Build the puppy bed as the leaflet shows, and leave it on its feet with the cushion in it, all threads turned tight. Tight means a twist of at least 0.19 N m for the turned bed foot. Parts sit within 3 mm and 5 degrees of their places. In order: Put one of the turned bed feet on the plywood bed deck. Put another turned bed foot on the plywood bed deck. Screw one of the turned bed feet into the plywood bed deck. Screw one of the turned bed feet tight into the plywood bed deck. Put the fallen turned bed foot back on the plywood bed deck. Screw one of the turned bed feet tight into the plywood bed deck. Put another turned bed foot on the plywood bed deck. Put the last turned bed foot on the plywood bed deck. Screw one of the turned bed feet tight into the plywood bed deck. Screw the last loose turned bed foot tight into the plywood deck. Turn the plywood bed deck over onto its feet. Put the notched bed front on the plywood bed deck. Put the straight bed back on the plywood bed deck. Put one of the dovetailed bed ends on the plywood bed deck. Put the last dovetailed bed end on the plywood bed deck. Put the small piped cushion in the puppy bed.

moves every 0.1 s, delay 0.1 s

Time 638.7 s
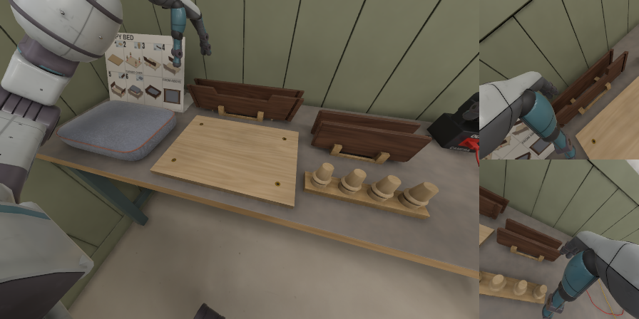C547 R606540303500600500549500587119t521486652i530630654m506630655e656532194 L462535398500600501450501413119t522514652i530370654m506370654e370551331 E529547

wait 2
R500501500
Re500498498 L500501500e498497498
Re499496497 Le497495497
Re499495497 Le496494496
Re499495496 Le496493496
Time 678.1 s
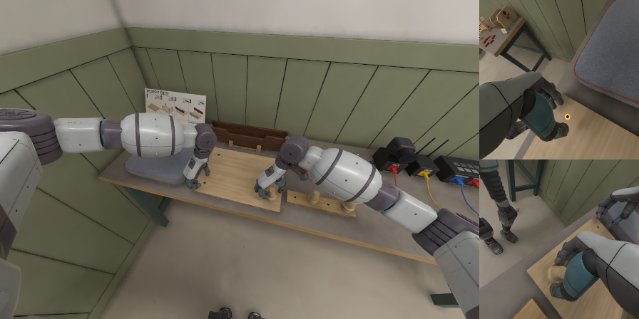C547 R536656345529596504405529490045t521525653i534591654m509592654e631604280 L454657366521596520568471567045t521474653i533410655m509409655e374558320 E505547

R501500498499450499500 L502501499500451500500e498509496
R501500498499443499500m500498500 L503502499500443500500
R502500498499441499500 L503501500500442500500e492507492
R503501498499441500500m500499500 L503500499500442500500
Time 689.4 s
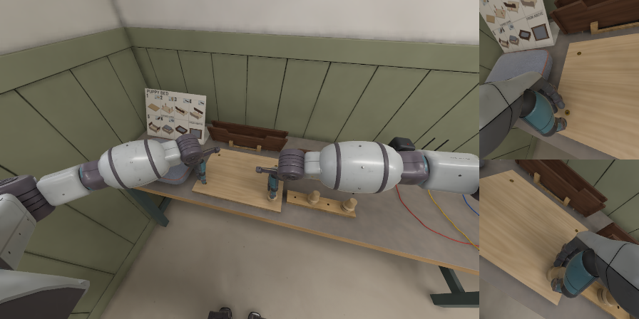C547 R536656346488596474535529589030t522535653i533582654m509590655e638566297 L454658366506596471524470408021t521462653i533421655m509421654e358586294 E505547

R503501496499554499500t501515496i499493498e482519512 L503499500500554498500
R502501496499552499500e482519512 L503499499500552498500
R501501496498550499500t500517495i499493498m499487496e483520509 L502499498500550498500
R500501495498549500500e484522506 L501500498499549499500
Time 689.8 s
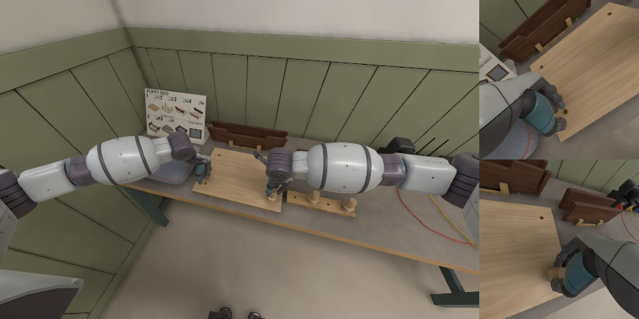C547 R537656345474596489586529541029t522535653i534581654m509589655e631574300 L454658366485596474454470416021t521462653i533421655m509421654e355580294 E505547

R499501495499549500500t500519495i499492498m499487496e485522504 L502499499499548499500
R499501495499549500500 L502500497499548499500
R498501496499549501500t501520494i499491498m500486496 L501499498499549498500
R498501496499550501500t501521493 L500499497499550499500
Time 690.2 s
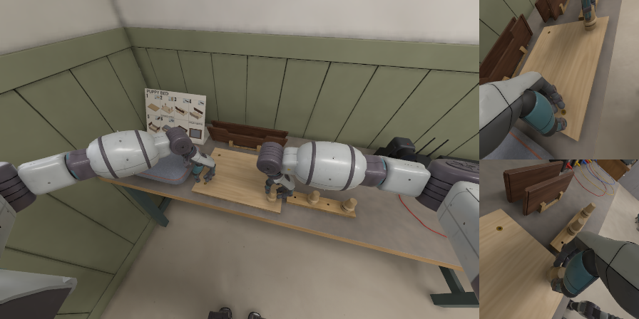C547 R537656345473596508593529477029t522535653i534580654m509589655e626583301 L454658366472595489411470464021t521462653i533421655m509421654e357578298 E505547

R497502496500551501500t501522493i498491497m499485495 L501500497499551499500
R496502497500553501500 L500500497499552500500
R495501497500554501500t501524492i498490497m499484495 L499500497499554500500e516498519
R494501498500557501500 L499500497499557500500
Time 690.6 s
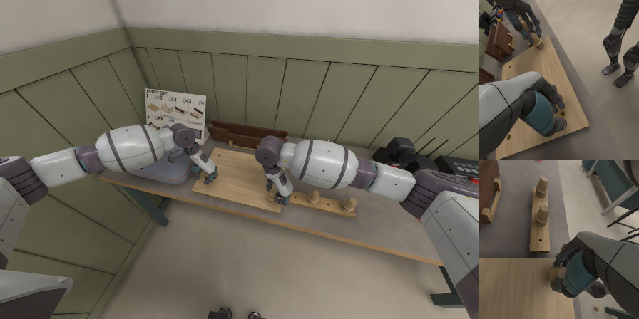C547 R537656345485596524554529421029t522535653i534580654m509589655e623592299 L454658366473596511410471532021t521462653i533421655m509421654e363578304 E505547

R494501499501561501500t501525492i498489497m500483495e503517485 L498499499499561500500
R494502500502563501500t501526491m499482494 L498499498499563500500
R495502502502564501500 L497499500499563500500
R495502503502564501500t501528490i498488496 L497501499499563501500e515493517
